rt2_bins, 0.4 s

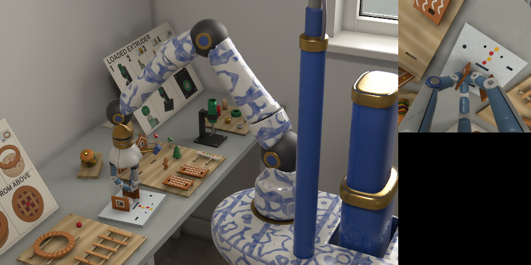R 506 55 47, 3 -8 -100, -12 99 -8, 2, tips 0 -12 147, 6 4 146, -8 4 145. Base. Camera -475 1357 1085, 44 -76 -48, -88 -48 -4

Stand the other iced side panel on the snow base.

0 128 128 126 126 128 128 247 127 117 133 132 135 131 125 133 130 128 128 128
